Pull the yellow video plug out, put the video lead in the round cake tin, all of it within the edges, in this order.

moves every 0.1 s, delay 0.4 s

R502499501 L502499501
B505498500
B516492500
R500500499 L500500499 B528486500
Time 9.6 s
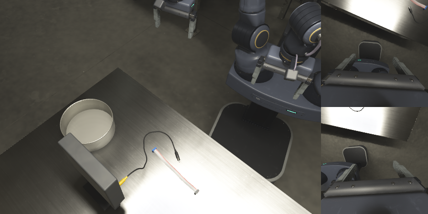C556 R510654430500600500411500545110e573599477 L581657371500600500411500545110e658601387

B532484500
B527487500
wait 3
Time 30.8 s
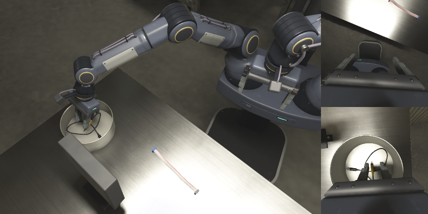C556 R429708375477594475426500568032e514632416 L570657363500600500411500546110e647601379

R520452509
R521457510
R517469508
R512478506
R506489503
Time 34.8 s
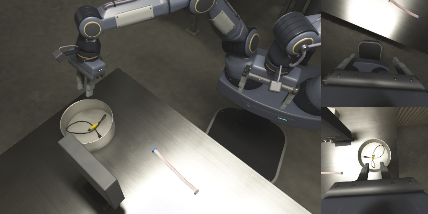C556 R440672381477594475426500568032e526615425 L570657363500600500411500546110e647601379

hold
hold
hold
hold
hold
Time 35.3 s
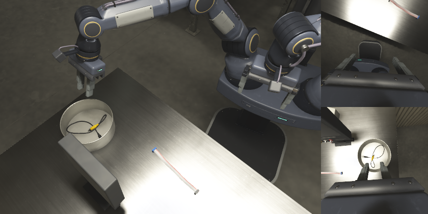C556 R440672381477594475426500568032e526615425 L570657363500600500411500546110e647601379

hold
hold
hold
hold
hold
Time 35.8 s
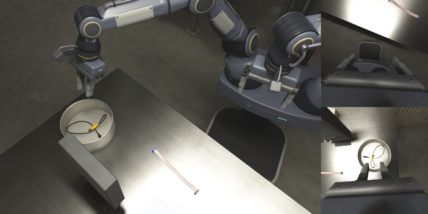C556 R440672381477594475426500568032e526615425 L570657363500600500411500546110e647601379

hold
hold
hold
hold
hold
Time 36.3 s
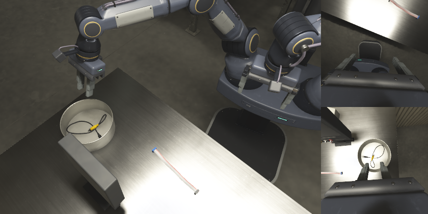C556 R440672381477594475426500568032e526615425 L570657363500600500411500546110e647601379

hold
hold
hold
hold
hold
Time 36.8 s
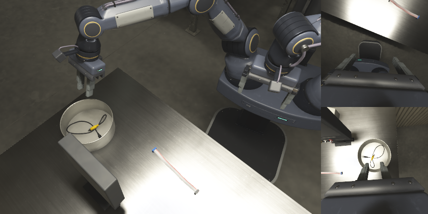C556 R440672381477594475426500568032e526615425 L570657363500600500411500546110e647601379

hold
hold
hold
hold
hold
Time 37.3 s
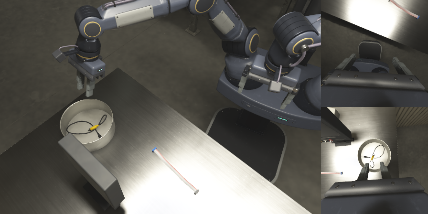C556 R440672381477594475426500568032e526615425 L570657363500600500411500546110e647601379

hold
hold
hold
hold
hold
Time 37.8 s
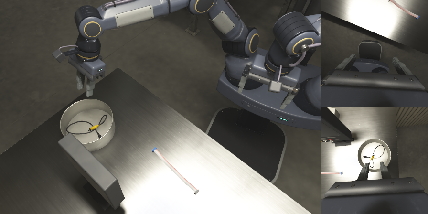C556 R440672381477594475426500568032e526615425 L570657363500600500411500546110e647601379

hold
hold
hold
hold
hold
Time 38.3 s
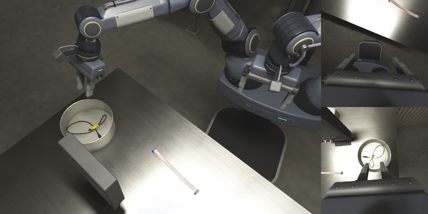C556 R440672381477594475426500568032e526615425 L570657363500600500411500546110e647601379

hold
hold
hold
hold
hold
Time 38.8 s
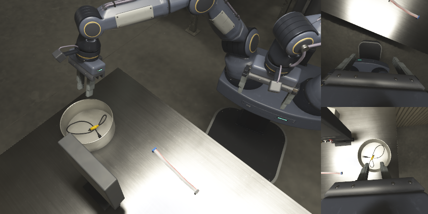C556 R440672381477594475426500568032e526615425 L570657363500600500411500546110e647601379

done
